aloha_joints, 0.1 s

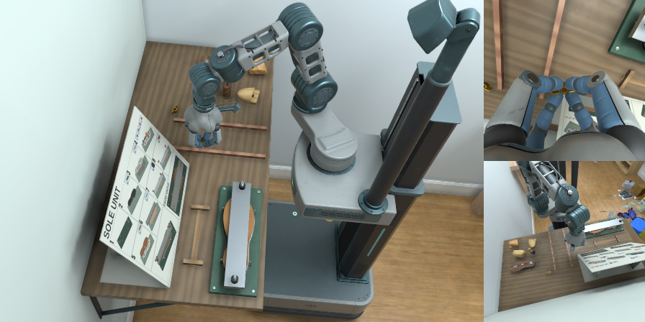R joints 60 -88 13 105 1 61 -34, 467 28 117, 1 0 -100, 48 88 0, 12, tips 0 -16 156, 15 0 156, 0 15 157, -16 0 156. Torso joints 573. Base. Camera 364 986 1357, -1 -58 -81, -100 -7 7
[1.044, -1.535, 0.227, 1.833, 0.011, 1.071, -0.587, 0.08, 0.000, -0.016, 0.156, 0.015, 0.000, 0.156, 0.000, 0.015, 0.157, -0.016, 0.000, 0.156, 0.573, 0.000, 0.000, 0.000]

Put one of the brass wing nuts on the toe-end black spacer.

[1.005, -1.666, 0.151, 1.932, -0.004, 1.059, -0.631, 0.00, 0.000, -0.006, 0.152, 0.000, 0.000, 0.148, 0.000, 0.000, 0.148, 0.000, 0.000, 0.148, 0.573, 0.000, 0.000, 0.000]
